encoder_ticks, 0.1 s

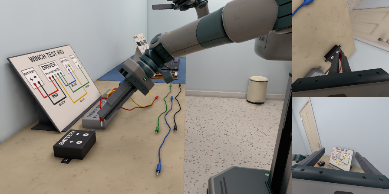R joints 69 58 -51 140 39 -46 -112, 591 -116 1267, 74 66 -7, 63 -73 -25, 128. L joints 91 72 -111 112 34 -66 34, 652 557 929, 60 39 -70, 21 76 61, 10. Torso joints 712. Camera 410 1128 1187, 20 -93 -32, -98 -21 0
2830,2704,1472,3641,2493,1527,776,128,3087,2868,789,3319,2431,1297,2434,10,712

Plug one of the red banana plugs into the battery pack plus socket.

2829,2704,1472,3641,2492,1527,776,128,3020,2927,855,3242,2430,1566,2644,0,712
